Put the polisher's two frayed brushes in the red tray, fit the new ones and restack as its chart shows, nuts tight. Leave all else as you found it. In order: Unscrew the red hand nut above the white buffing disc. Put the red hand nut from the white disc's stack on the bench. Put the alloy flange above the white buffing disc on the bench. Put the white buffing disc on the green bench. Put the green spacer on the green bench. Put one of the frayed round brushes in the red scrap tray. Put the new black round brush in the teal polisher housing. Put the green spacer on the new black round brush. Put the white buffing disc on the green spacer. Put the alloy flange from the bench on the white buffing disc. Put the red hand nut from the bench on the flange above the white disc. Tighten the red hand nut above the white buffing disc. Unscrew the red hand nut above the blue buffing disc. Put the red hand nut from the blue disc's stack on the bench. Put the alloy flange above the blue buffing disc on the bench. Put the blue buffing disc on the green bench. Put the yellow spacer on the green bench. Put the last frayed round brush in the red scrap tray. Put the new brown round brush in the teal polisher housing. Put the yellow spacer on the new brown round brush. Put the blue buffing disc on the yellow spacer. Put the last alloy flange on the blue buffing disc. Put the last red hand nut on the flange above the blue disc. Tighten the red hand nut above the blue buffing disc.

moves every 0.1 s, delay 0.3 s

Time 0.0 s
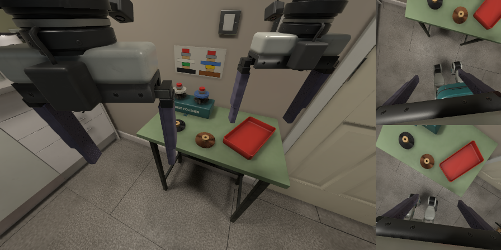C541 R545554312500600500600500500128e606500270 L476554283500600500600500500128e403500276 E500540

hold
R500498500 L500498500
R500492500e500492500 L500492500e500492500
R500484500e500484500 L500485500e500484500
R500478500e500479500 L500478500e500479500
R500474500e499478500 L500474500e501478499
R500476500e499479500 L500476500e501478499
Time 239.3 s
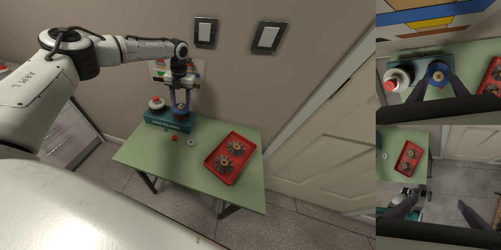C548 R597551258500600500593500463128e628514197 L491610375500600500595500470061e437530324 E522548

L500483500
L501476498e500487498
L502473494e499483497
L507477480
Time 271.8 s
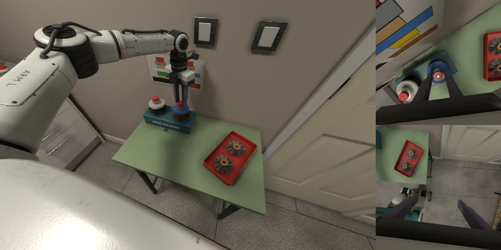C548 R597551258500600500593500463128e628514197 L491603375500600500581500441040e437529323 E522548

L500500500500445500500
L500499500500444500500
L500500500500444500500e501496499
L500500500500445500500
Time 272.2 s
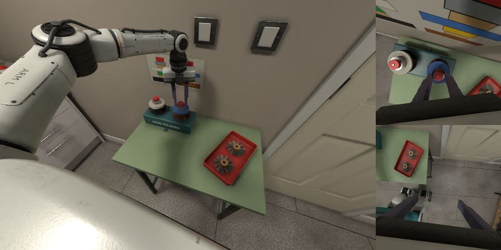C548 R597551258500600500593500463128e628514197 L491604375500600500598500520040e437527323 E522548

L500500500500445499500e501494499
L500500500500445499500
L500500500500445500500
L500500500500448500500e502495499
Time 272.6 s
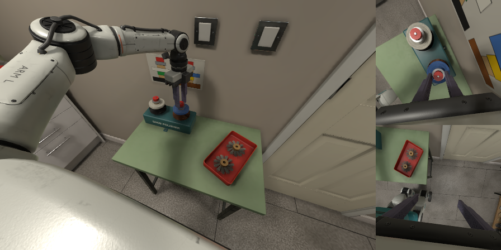C548 R597551258500600500593500463128e628514197 L491604375499600500552500586040e438526323 E522548

L500500500500467500500
hold
hold
L500500500500500500460
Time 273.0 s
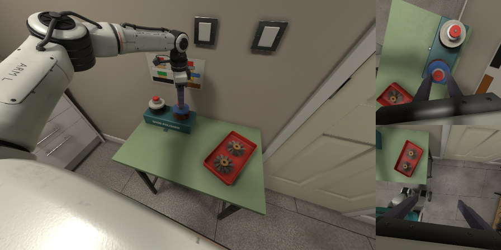C548 R597551258500600500593500463128e628514197 L491604375500600500473500596040e439524323 E522548

hold
hold
hold
hold
hold
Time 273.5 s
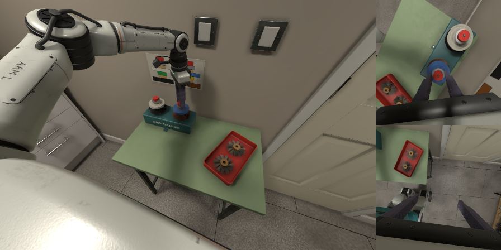C548 R597551258500600500593500463128e628514197 L491603375500600500463500593040e439523323 E522548

L500500500500504500500
L500500500500523500500
L500500500500544500500
L500500500500554500500e499503501
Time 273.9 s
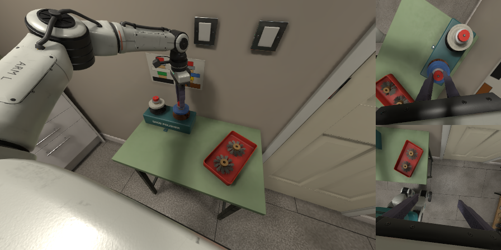C548 R597551258500600500593500463128e628514197 L491603375500600500464500593030e439523323 E522548

L500500500500555500500
L500500500500555500500
L500500500500555500500e499504501
L500500500500555500500
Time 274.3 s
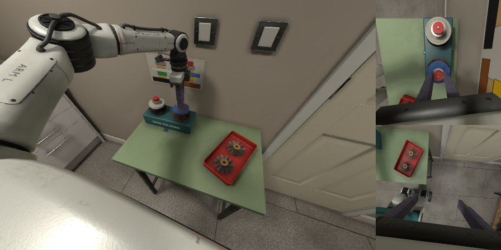C548 R597551258500600500593500463128e628514197 L491604375500600500527500596030e438525323 E522548

L500500501500556500500
L500500501500556500500e500502500
L500500501500555500500
L500500501500555500500
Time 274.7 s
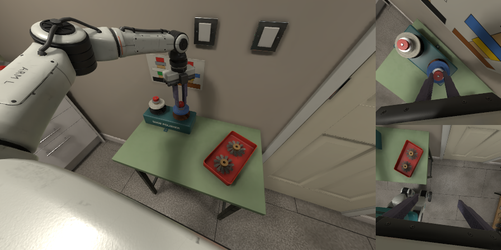C548 R597551258500600500593500463128e628514197 L491604375500600500589500545030e437527323 E522548

L500500501500555500500
L500500501500555500500e500501500
L500500501500555500500
L500500501500556500500
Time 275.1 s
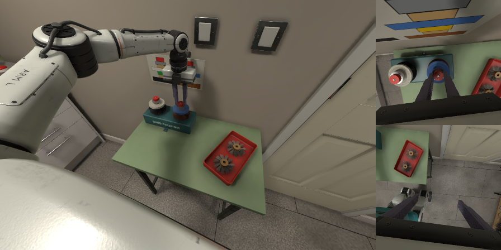C548 R597551258500600500593500463128e628514197 L491604375500600500593500464030e437529323 E522548

L500500501500556500500e498502499
L500500500500555500500
L501500500500555500500
L501500500500556500500e500502500
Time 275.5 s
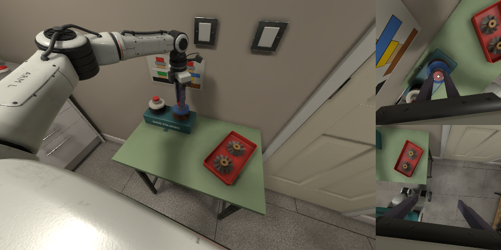C548 R597551259500600500593500463128e628514197 L491604375500600500537500407030e437530324 E522548

L500500500500556500500
L500500500500555500500
L500500500500551500500e498501499
L500500500500532500500
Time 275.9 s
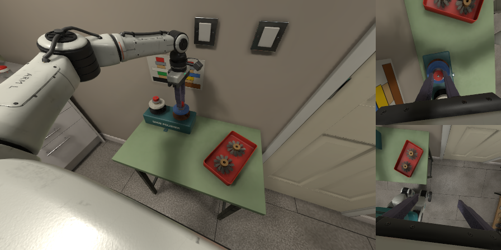C548 R597551258500600500593500463128e628514197 L491604375500600500456500410030e437531324 E522548

L500500500500512500500
hold
hold
L500500500500500500510
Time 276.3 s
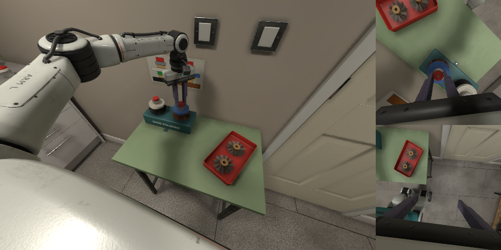C548 R597551258500600500593500463128e628514197 L491604375500600500413500450030e436532324 E522548

L500500500500500500509
hold
hold
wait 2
L500500500500496500500
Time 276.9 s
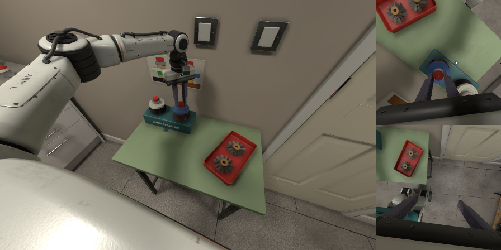C548 R597551258500600500593500463128e628514197 L491604375500600500413500451031e436532324 E522548

L500500500500477500500
L500500500500456500500
L500500500500447500500e501497500
L500500500500445500500
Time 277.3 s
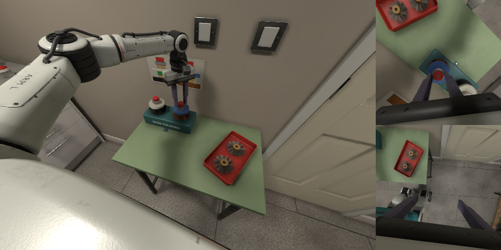C548 R597551258500600500593500463128e628514197 L491604375500600500416500445039e436532324 E522548

L501500500500444500500e501495499
L500500500500444500500
L500500500500445500500
L500500500500445500500e501498500
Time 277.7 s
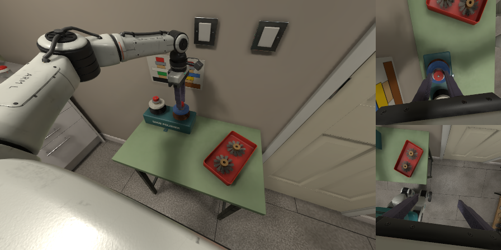C548 R597551258500600500593500463128e628514197 L491604375500600500480500402039e436531324 E522548

L500500500500445500500
L500500500500445500500e501495499
L500500500500444500500
L500499500500444500500
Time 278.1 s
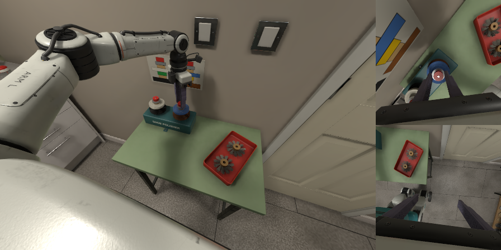C548 R597551258500600500593500463128e628514197 L491604375500600500559500419039e437530324 E522548

L500500500500445500500e499496498
L500500500500445500500
L500500500500445500500
L500500500500445499500e500494499
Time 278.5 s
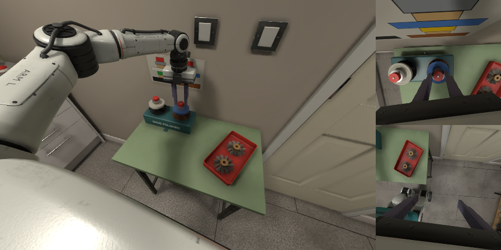C548 R597551258500600500593500463128e628514197 L491604375500600500599500489039e437529323 E522548

L500500500500445499500
L500500500500444500500
L500500500500444500500
L500500500500445500500e502495499
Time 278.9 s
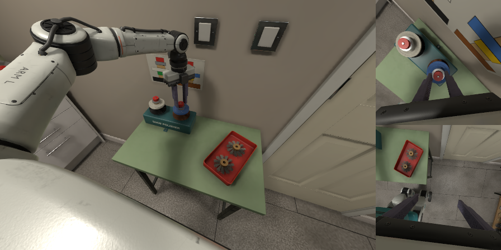C548 R597551258500600500593500463128e628514197 L491604375500600500575500566039e438527323 E522548

L500500500500445500500
L500500500500448500500
L500500500500468500500
L500500500500489500500
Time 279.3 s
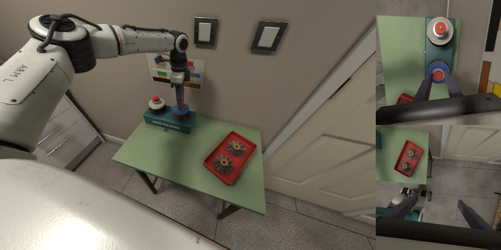C548 R597551258500600500593500463128e628514197 L491604375500600500502500600039e438525323 E522548

hold
L500500500500500500461
hold
hold
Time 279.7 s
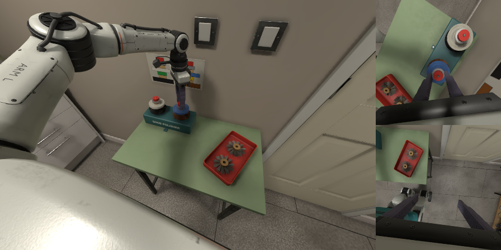C548 R597551258500600500593500463128e628514197 L491604375500600500464500593039e439525323 E522548

hold
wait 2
L500500500500504500500e501496499
L500500500500523500500
L500500500500544500500
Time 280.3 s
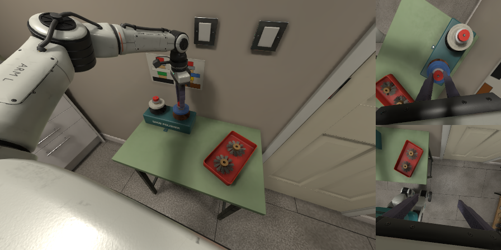C548 R597551258500600500593500463128e628514197 L492604375500600500464500593030e439525323 E522548

L500500500500553500500
L500500500500555500500e498503500
L500500500500555500500
L500500500500555500500
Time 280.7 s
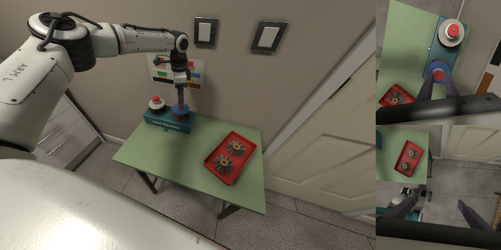C548 R597551258500600500593500463128e628514197 L492604375500600500497500600030e438525323 E522548

L500500501500555500500e498503500
L500500501500556500500
L500500501500556500500
L500500501500555500500e499503500
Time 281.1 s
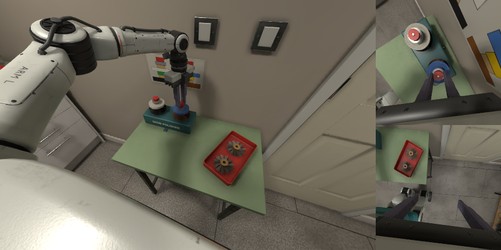C548 R597551258500600500593500463128e628514197 L491604375500600500571500570030e437527323 E522548

L500500501500555500500
L500500501500555500500
L500500501500555500500e500501500
L500500501500556500500
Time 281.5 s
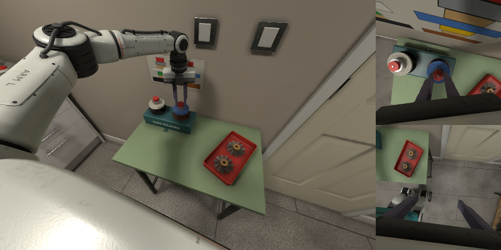C548 R597551258500600500593500463128e628514197 L491604375500600500600500495030e437529323 E522548

L500500501500556500500
L501500501500555500500e500502500
L501500501500555500500
L501500500500555500500
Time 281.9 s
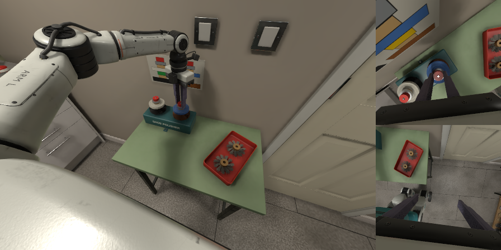C548 R597551258500600500593500463128e628514198 L491604375500600500563500423030e436529324 E522548

L501500500500555500500e500502500
L501500500500556500500
L501500500500556500500
L501500500500552500500e500502500
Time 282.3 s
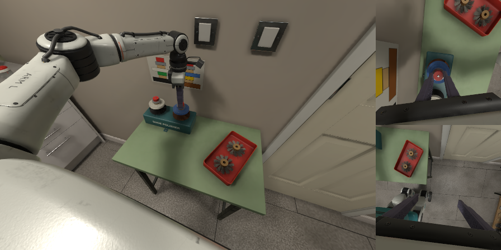C548 R597551259500600500593500463128e628514197 L491604375500600500486500401030e436531324 E522548

L500500500500532500500
L500500500500512500500
hold
hold
